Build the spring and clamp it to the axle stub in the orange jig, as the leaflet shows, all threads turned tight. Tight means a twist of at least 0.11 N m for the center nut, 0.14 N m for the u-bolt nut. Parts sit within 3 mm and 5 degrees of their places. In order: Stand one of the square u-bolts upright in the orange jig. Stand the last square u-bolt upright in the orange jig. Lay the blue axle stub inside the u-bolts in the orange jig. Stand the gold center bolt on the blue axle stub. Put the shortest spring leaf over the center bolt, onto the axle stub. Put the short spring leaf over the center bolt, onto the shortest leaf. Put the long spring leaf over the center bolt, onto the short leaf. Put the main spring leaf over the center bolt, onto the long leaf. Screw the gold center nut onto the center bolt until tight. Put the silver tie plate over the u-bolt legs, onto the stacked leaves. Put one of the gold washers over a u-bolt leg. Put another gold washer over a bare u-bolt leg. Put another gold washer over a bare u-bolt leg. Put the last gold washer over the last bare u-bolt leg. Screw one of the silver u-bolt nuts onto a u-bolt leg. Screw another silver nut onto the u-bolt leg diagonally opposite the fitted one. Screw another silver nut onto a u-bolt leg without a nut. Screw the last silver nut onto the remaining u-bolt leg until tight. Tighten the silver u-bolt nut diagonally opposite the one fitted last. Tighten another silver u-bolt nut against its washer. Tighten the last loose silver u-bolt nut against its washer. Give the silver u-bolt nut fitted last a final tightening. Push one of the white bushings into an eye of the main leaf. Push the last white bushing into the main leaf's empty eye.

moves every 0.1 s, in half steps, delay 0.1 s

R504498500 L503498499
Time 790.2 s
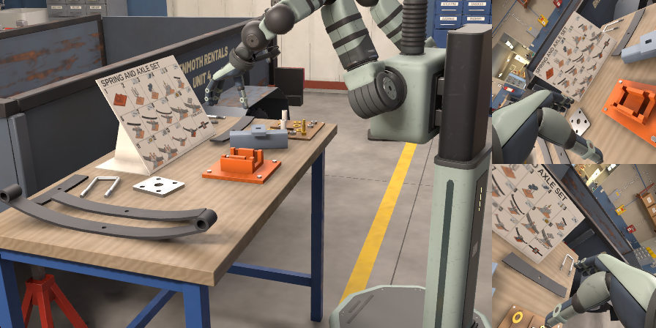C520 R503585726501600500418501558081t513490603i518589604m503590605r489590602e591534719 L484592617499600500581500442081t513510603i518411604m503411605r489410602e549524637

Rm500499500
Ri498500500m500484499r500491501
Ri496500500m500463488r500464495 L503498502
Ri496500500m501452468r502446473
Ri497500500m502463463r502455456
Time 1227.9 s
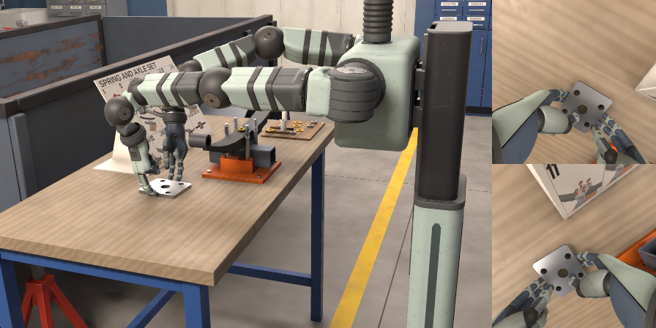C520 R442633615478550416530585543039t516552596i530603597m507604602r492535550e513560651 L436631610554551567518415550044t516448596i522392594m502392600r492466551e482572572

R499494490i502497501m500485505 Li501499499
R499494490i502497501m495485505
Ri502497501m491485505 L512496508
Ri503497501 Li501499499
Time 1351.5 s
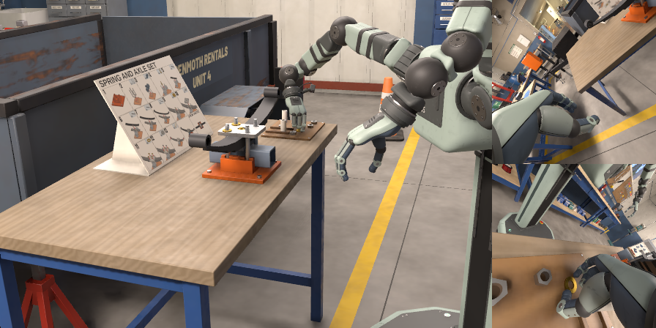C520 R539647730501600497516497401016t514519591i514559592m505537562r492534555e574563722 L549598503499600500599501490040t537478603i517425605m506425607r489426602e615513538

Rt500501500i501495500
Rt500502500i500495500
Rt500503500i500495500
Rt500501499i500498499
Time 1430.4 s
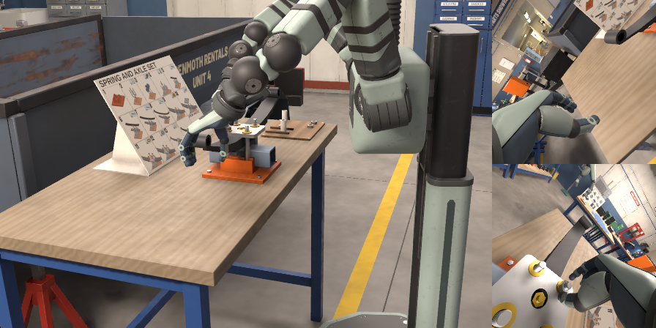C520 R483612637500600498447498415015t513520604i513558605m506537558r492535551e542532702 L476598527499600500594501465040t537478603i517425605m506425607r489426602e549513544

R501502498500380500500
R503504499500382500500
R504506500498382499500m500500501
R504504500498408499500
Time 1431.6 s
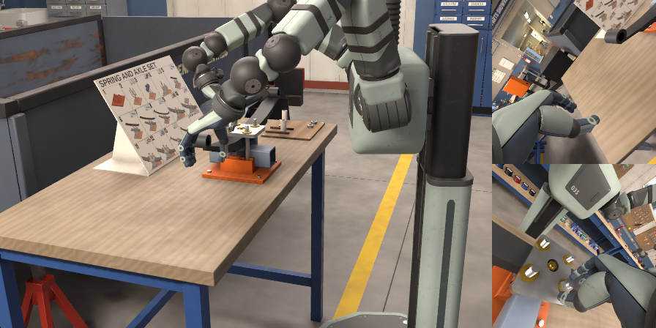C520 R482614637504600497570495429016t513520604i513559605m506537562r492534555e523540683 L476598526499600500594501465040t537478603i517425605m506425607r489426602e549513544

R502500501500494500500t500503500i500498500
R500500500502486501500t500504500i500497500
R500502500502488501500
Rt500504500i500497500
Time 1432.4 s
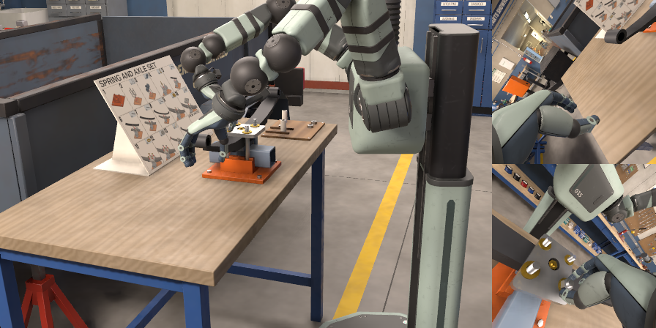C520 R482614637504600498573496432008t513525604i513555605m506537562r492534555e522541681 L476598526499600500594501465040t537478603i517425605m506425607r489426602e549513544

R503498502500554500500t501505499i501495499
R503498502499584502500t501513496i501488496m500500497r500500498
R505498503499598502500t502519494i502484494e548488581
R506498502499602502500r500500497
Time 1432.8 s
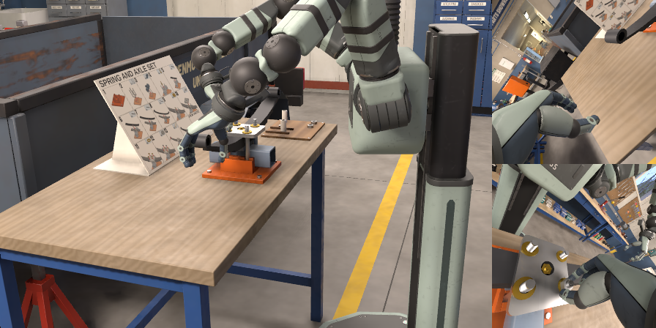C520 R482614637503600498544497410007t512525604i513553605m506537562r492534555e527538690 L476598526499600500594501465040t537478603i517425605m506425607r489426602e549513544

R504498500500602500500t503518494i503484495m500500497
R503498499500602500500i503484494r500500498
R503498499500602500500m500500497r500500498
R504498498502600501500m500500497r500500498
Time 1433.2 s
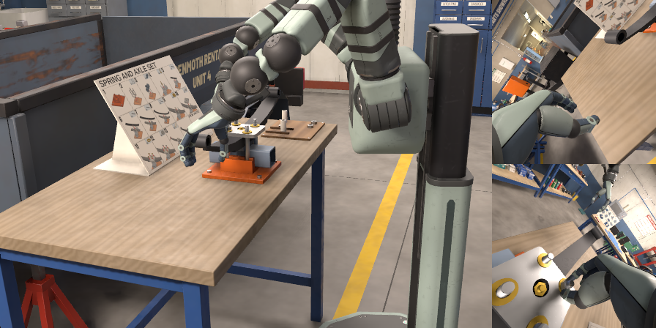C520 R482614637500600497463498407006t511526604i514553605m506537558r492534552e538535702 L476598527499600500594501465040t537478603i517425605m506425607r489426602e549513544

R504498498502600501500
R504498498502602501500t505518494m500500498r500500498
R502498497501602503500m500500498r500500498e497452405
R502498497501594503500
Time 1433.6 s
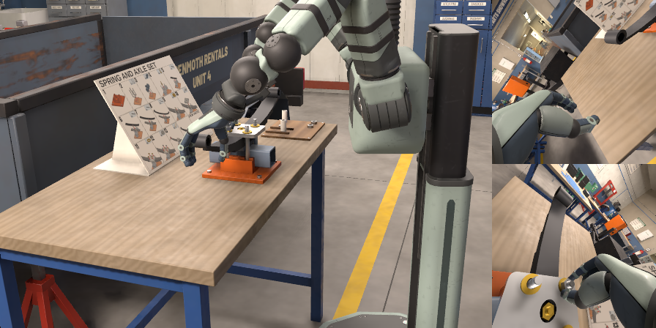C520 R483614638498600499410498457006t511526604i514553605m506537555r492534550e543527696 L476598527499600500594501465040t537478603i517425605m506425607r489426602e549513544

R502498497499560502500
R501498498500524500500m500501499r500501499
R501498498
hold
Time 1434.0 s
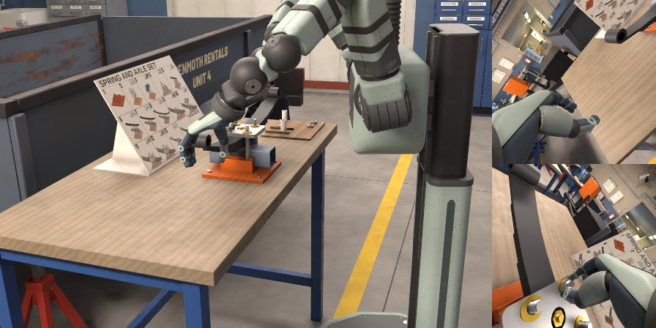C520 R482614638497600500400497492006t511526604i514553605m506538553r492534548e542521681 L476598526499600500594501465040t537478603i517425605m506425607r489426602e549513544

Rt504514495i501488496
Rt501505499i500496499
Rt500499500i500501500
hold
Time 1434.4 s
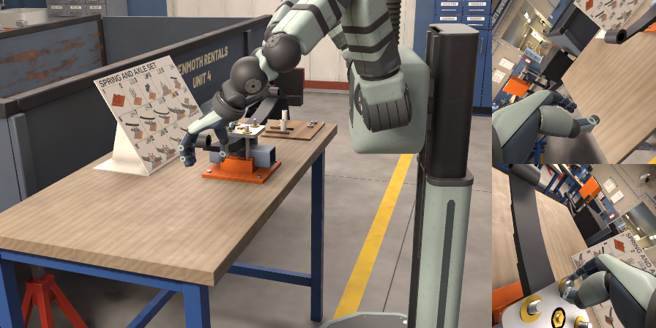C520 R482614638497600500400497492008t511525604i513553605m506538553r492535548e542521680 L476598526499600500594501465040t537478603i517425605m506425607r489426602e549513544

Rt501499500i501501500
hold
Rt501498500i500503500
Rt501496500i500504500
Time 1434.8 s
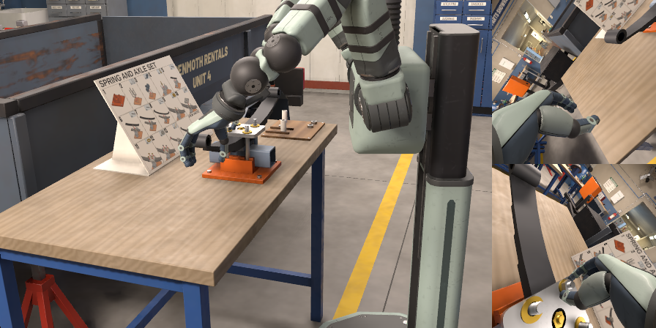C520 R482614637497600500400497492010t511524604i514555605m506538553r492535548e542521680 L476598526499600500594501465040t537478603i517425605m506425607r489426602e549513544

Rt500496500i500503500
Rm500499502r500499502
R503496502t500498500i499501500m500499505r500499504
R503480502t501499500i499501500r500499505
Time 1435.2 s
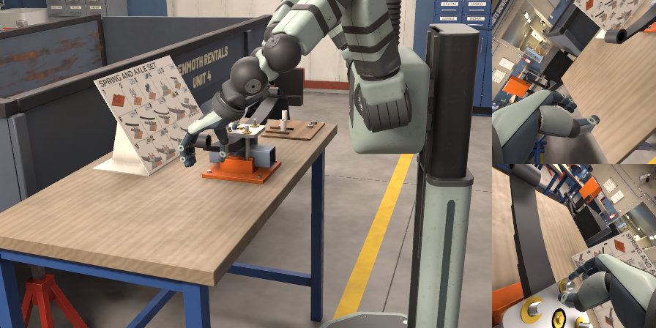C520 R482614637497600500400497492015t511520604i514558605m506538553r492535548e542521680 L476598526499600500594501465040t537478603i517425605m506425607r489426602e549513544

R503464502m499500505r500499505
R503458502i500501500m499500505r500500504
R503464507500498500500i500501500
R506474523500492500500
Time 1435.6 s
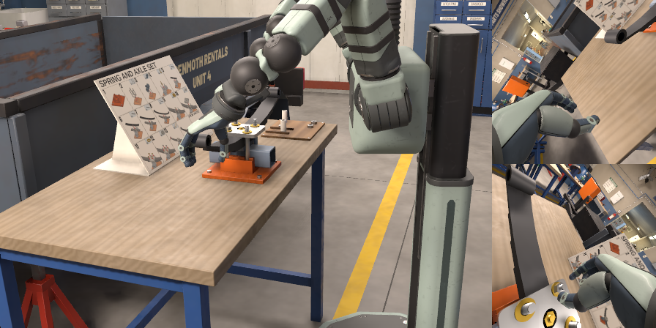C520 R483607638497600501400497492016t512519604i513559605m505537560r492533554e546519681 L476598526499600500594501465040t537478603i517425605m506425607r489426602e549513544

R512482544500484500500
R521488571500472500500m500500501
R529492592500464500500
R533496604500460500500e560568643
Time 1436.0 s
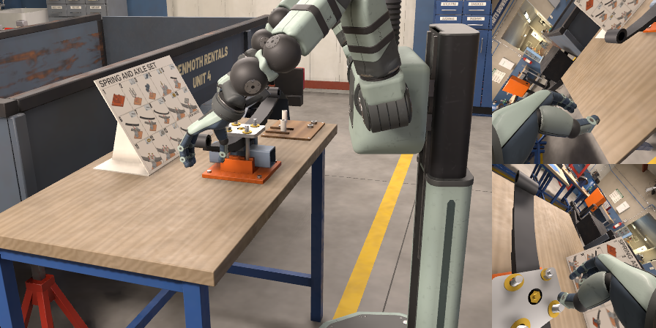C520 R485604648497600500403498476017t512519604i513560605m505537562r492534555e553520694 L476598526499600500594501465040t537478603i517425605m506425607r489426602e549513544

R533498607500456500500e560600648
R532500609500454500500e559622633
R532500609500456500500e556628605
R531500608501456498500e548614574
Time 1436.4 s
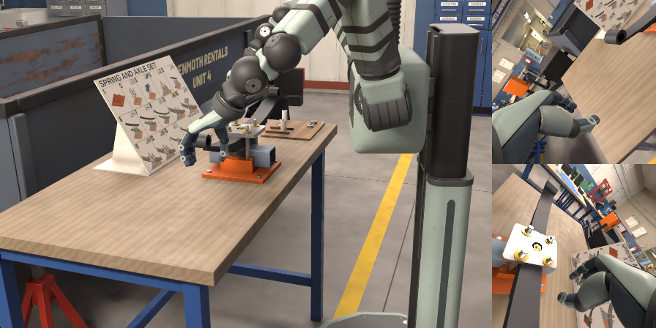C520 R492603671497600499415497447017t512519604i513560605m505537562r492534555e566539724 L476598527499600500594501465040t537478603i517425605m506425607r489426602e548513544

R532500606501456498500e542586546
R532500606500456500500e531558525
R532500606500456500500
R531498608503456499500
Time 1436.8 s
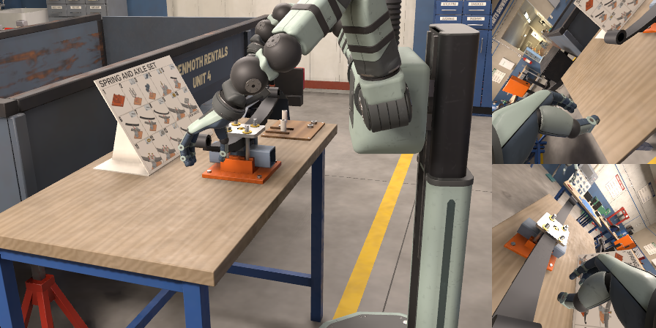C520 R498604694498600497436496423017t512519604i513560605m505537562r492534555e576560735 L476598527499600500594501465040t537478603i517425605m506425607r489426602e549513544

R532498609503456499500
R532498609503456499500
R529500607502456501500
R525506602502460501500e437412450
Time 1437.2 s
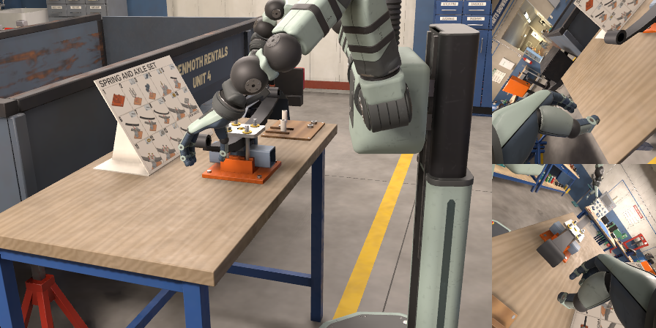C520 R505604716500600495464496407017t512519604i513560605m505537562r492534555e575556734 L476598527499600500594501465040t537478603i517425605m506425607r489426602e549513544

R524518592503464502500e430424446
R521546568504474500500e451468469
R515574540503484499500e475510498
R508586517e493528515
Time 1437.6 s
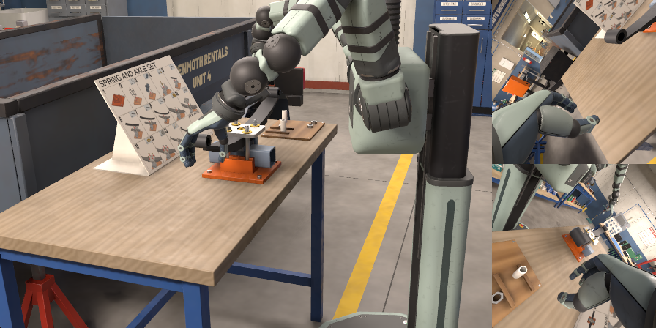C520 R509612733500600495486495401017t512519604i513560605m505537562r492534555e564543726 L476598527499600500594501465040t537478603i517425605m506425607r489426602e549513544

R504580505
R503560499502500501500
R502538497
R500516496
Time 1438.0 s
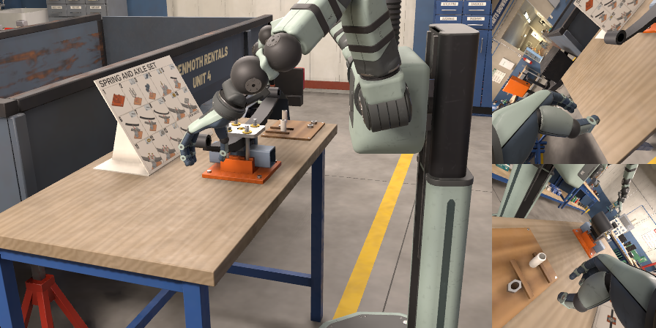C520 R509627734500600495488495401017t512519604i513560605m505537562r492534555e563550729 L476598527499600500594501465040t537478603i517425605m506425607r489426602e549513544

hold
R501498498
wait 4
R502498497
hold
hold
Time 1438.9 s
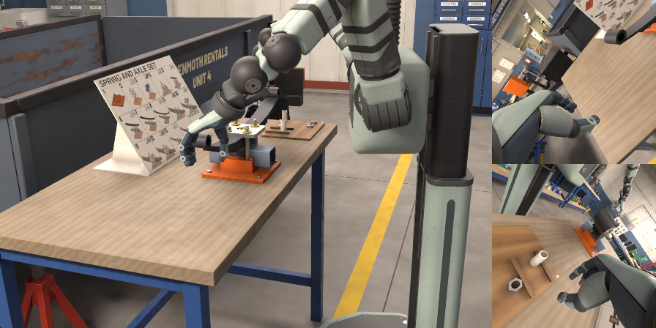C520 R509629734500600496488496401017t512519604i513560605m505537562r492534555e563551729 L476598527499600500594501465040t537478603i517425605m506425607r489426602e549513544

R501498498
hold
B499501495
B496505482
B492511464
B488517448
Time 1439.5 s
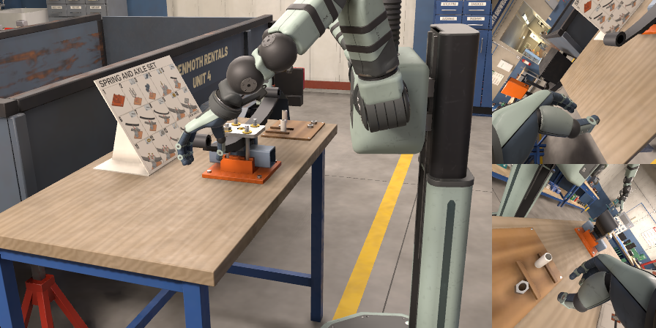C520 R514629736500600496484496401017t512519604i513560605m505537562r492534555e566551729 L474598530499600500592501462040t537478603i517425605m506425607r489426602e548513544

B487519440
B487519440
B489516449
B492511463
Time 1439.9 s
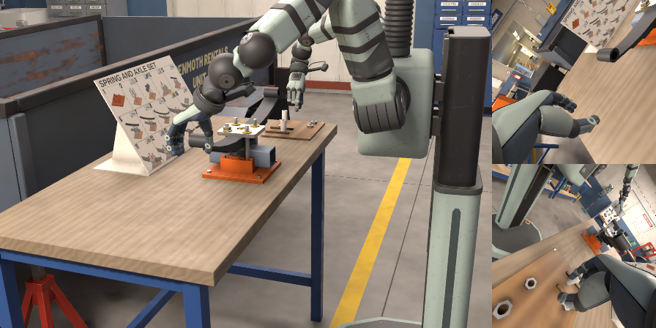C520 R541628738499600496468496405017t512519604i513560605m505537562r492534555e590551724 L467598542499600500584501446040t537478603i517425605m506425607r489426602e542513544

B496505482
hold
hold
hold
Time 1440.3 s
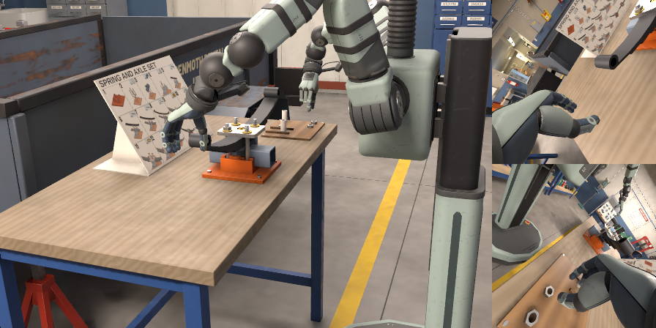C520 R549629739499600496463496407017t512519604i513560605m505537562r492534555e600551721 L464598547499600500582501442040t537478603i517425605m506425607r489426602e539513545

hold
hold
hold
hold
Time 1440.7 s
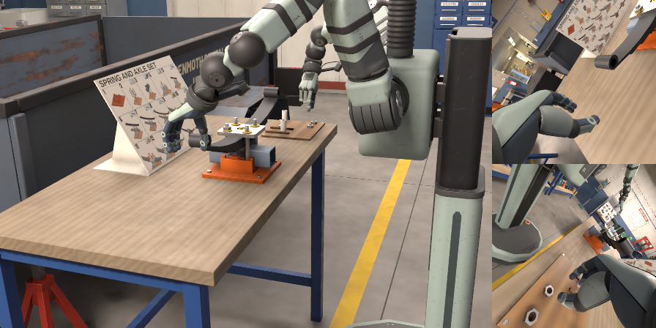C520 R549629739499600496463496407017t512519604i513560605m505537562r492534555e599551721 L465598546499600500582501442040t537478603i517425605m506425607r489426602e539513545

R501510498500498500500
R502524497
R503534495500498500500
R503536495500496500500
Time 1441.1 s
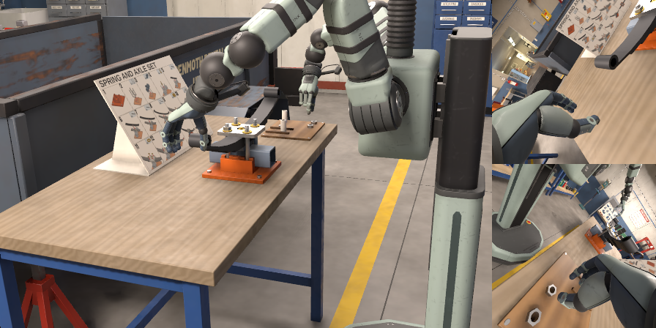C520 R549632739499600496464496407017t512519604i513560605m505537562r492534555e599552721 L465598547499600500582501442040t537478603i517425605m506425607r489426602e539513545

R502528497
R502520497
hold
R501502498
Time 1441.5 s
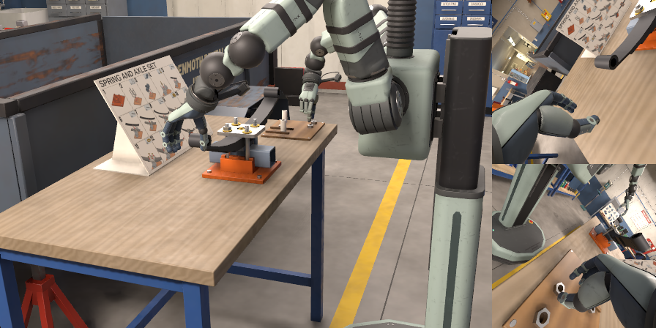C520 R549638738499600496466496406017t512519604i513560605m505537562r492534555e598555723 L465598547499600500582501442040t537478603i517425605m506425607r489426602e539513545

hold
hold
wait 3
R501506498
R501516498500498500500
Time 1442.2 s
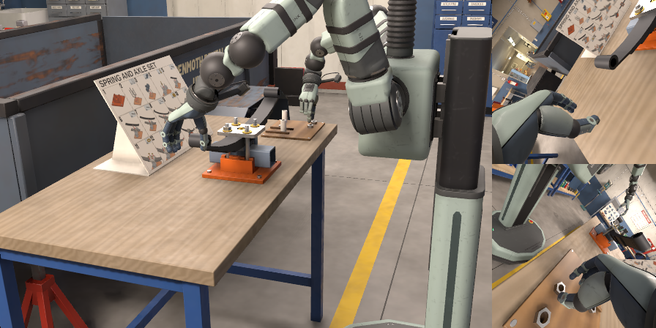C520 R549638738499600496466496406017t512519604i513560605m505537562r492534555e598555723 L465598547499600500582501442040t537478603i517425605m506425607r489426602e539513545

R501520498
R501518498
R501514498
R501508498
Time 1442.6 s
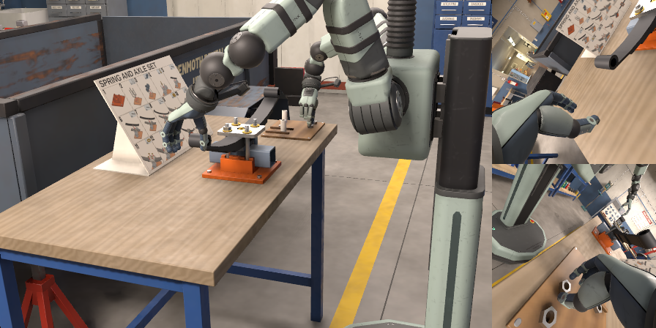C520 R549643738499600495466495406017t512519604i513560605m505537562r492534555e597557723 L465598547499600500582501442040t537478603i517425605m506425607r489426602e539513545

R502504497
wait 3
Rt501504500i500498500
Rt501505500i500496500
hold
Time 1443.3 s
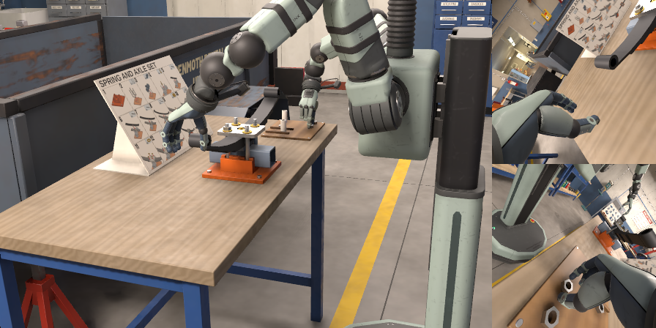C520 R549643738499600496466496406017t512519604i513560605m505537562r492534555e597558724 L465598546499600500582501442040t537478603i517425605m506425607r489426602e539513545

Rt500505500i499496500
Rt500505500i500496500
Ri500496500
Rt500505500i500495500
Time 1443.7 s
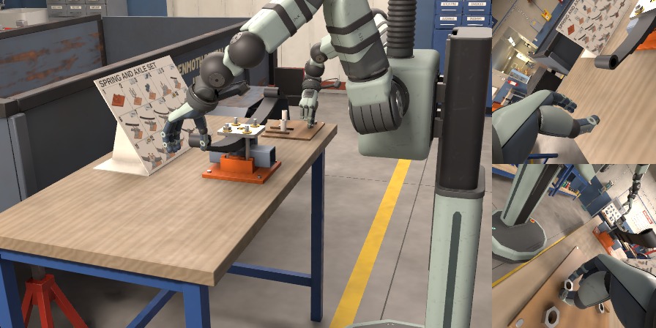C520 R549643738499600496466496406009t513524605i513555605m505537562r492534555e597558724 L465598546499600500582501442040t537478603i517425605m506425607r489426602e539513545

Rt500502500i500499500
Rt500505499i500496499
Rt501510497i502492497m500500498r500500498
Rt501513496i502489496m500500497
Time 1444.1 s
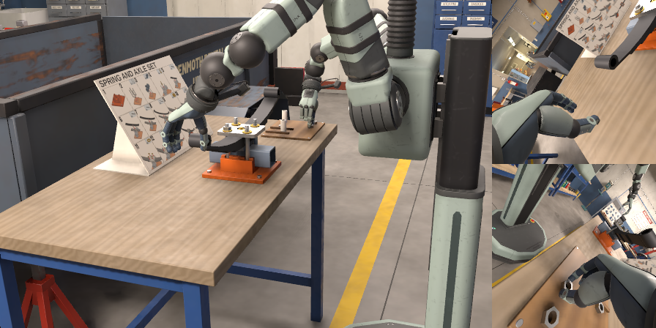C520 R549643738499600496466496406008t513525605i513554606m505537562r492534555e597558724 L465598546499600500582501442040t537478603i517425605m506425607r489426602e539513545

R501500498t501512496r500500497
R501498498t501512496i501489497m500500497
R501494498r500500498
R501490498m500500497r500500498
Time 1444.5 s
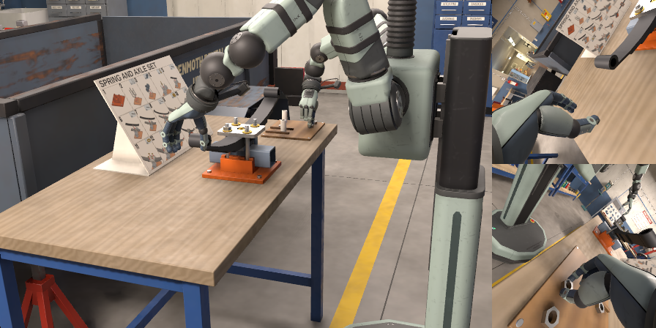C520 R549643738499600496466496406006t513526604i513553605m505537559r492534552e597558724 L465598547499600500582501442040t537478603i517425605m506425607r489426602e539513545

R501486498
R501482498m500500497r500500498
R501478498
R502480497m500500498r500500498
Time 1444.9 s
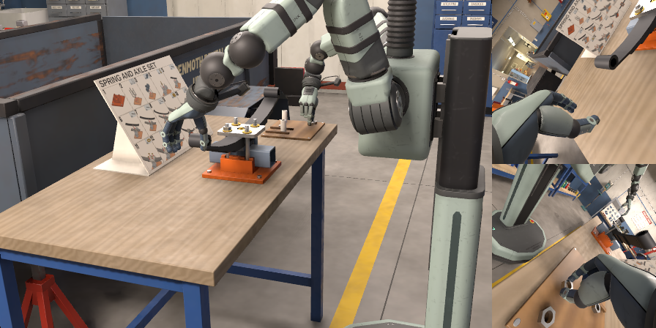C520 R549641738499600496466496406006t513527604i513553605m505537556r492534550e597557723 L465598547499600500582501442040t537478603i517425605m506425607r489426602e539513545

R502486497m500500498r500501498
R501492498
hold
hold
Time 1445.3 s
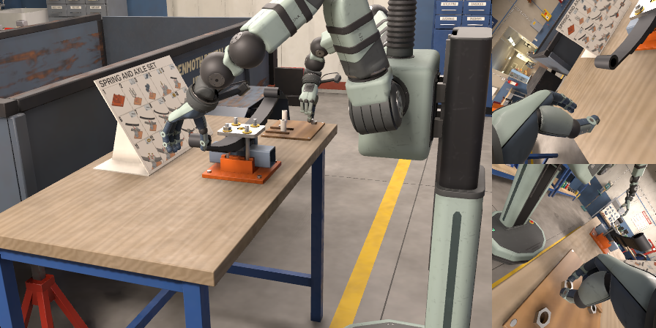C520 R549638738499600496466496406006t513527604i513553605m505537554r492535548e597555723 L465598546499600500582501442040t537478603i517425605m506425607r489426602e539513545

Ri502488496m500501499r500501499
hold
R510498492
R527496484500498500500
R534490465500490500500
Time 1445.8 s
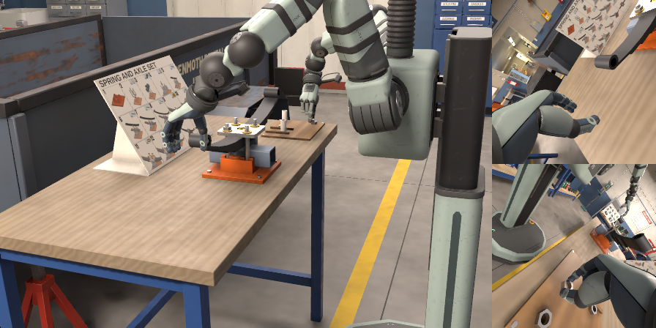C520 R550638738499600495467496406007t513526604i513553605m505538553r492536547e598555723 L465598547499600500582501442040t537478603i517425605m506425607r489426602e539513545

R532482440500480500500
R511474419500470500500e503450476
R486468408501462498500e476444470
R467464403501456498500e458452473
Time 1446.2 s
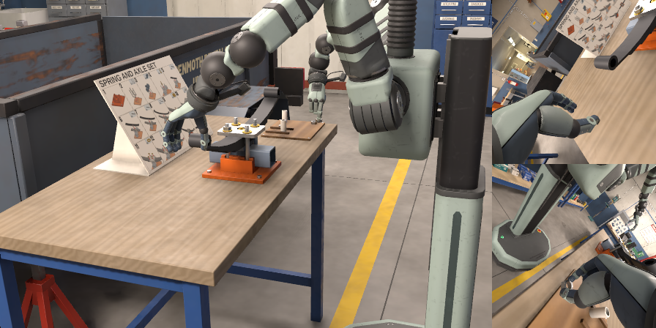C520 R555635725500600496483496402007t513526604i513553605m505538553r492536547e603548720 L465598547499600500582501442040t537478603i517425605m506425607r489426602e539513545

R459464405500454500500
R455466407500456500500
R454466409498456499500
R454464409497456501500
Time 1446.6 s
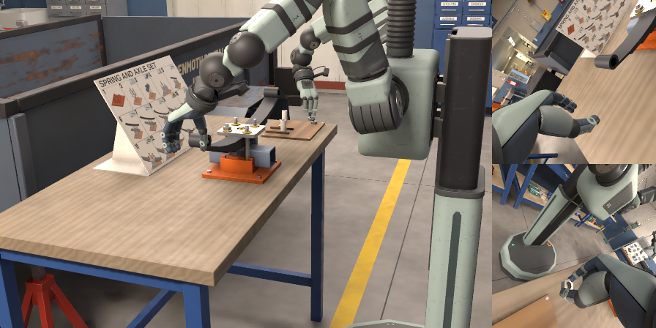C520 R546627705502600497516497401007t513526604i513553605m505538553r492536547e593539713 L465598546499600500582501442040t537478603i517425605m506425607r489426602e539513545

R454464409499456502500
R454466409500456500500
R454466409500456500500
R454466409499456502500
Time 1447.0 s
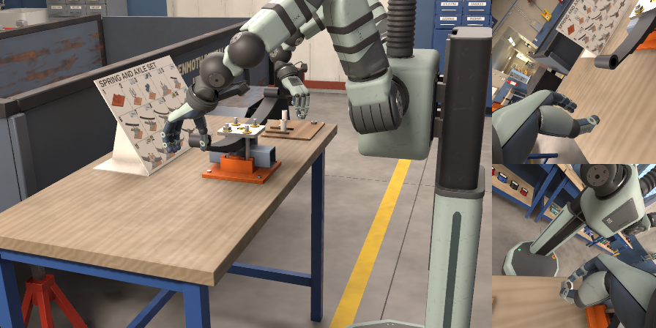C520 R536620686503600497547496412007t513526604i513553605m505538553r492536547e579533704 L465598546499600500582501442040t537478603i517425605m506425607r489426602e539513545

R456464410497456501500
R456464410498458499500
R454466409500458500500
R454466409499456502500
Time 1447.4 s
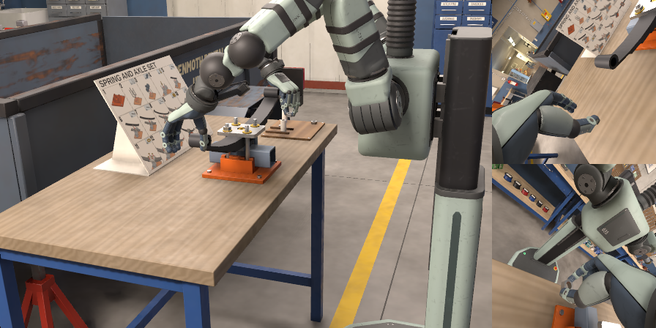C520 R526613666504600498573495432007t513526604i513553605m505538553r492536547e566529691 L465598546499600500582501442040t537478603i517425605m506425607r489426602e539513545

R455466411499456502500
R454468420500460500500
R454474435500466500500
R453480458498476499500
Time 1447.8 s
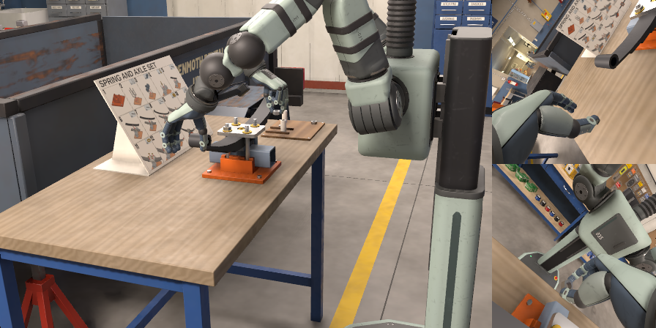C520 R515606648505600499590495457007t513526604i513553605m505538553r492536547e555528674 L465598546499600500582501442040t537478603i517425605m506425607r489426602e539513545

R459488483497486501500e468524472
R465496503499494502500e475526491
R467500514e474528495
R470504514e474528495
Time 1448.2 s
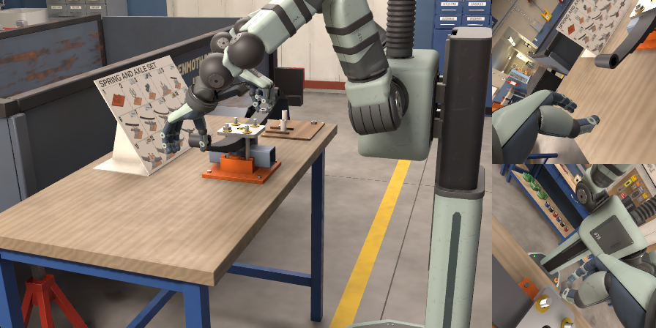C520 R507604644505600499594495466007t513526604i513553605m505538553r492536547e548532666 L464598546499600500582501442040t537478603i517425605m506425607r489426602e539513545

R479512510
R488514507
R495506504
R501502503
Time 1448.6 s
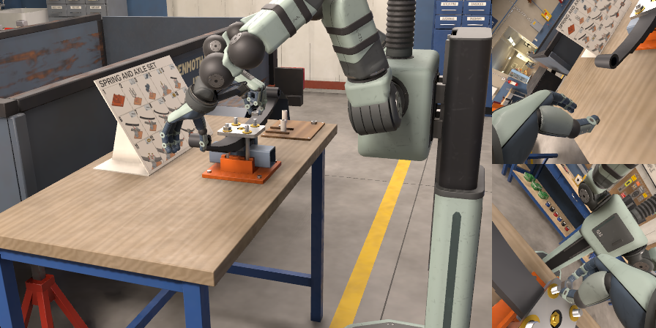C520 R502606647505600499594495465007t513526604i513553605m505538553r492536547e544536665 L464598546499600500582501442040t537478603i517425605m506425607r489426602e539513545

hold
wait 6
R505498503
hold
hold
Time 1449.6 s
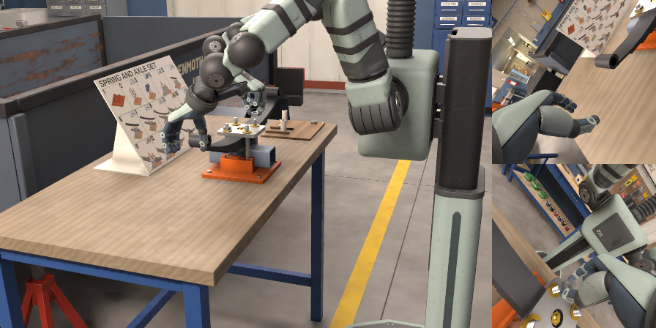C520 R502607647505600498594495465007t513526604i513553605m505538553r492536547e544537665 L464598546499600500582501442040t537478603i517425605m506425607r489426602e539513545

hold
R502508504
R502516504
R503520502
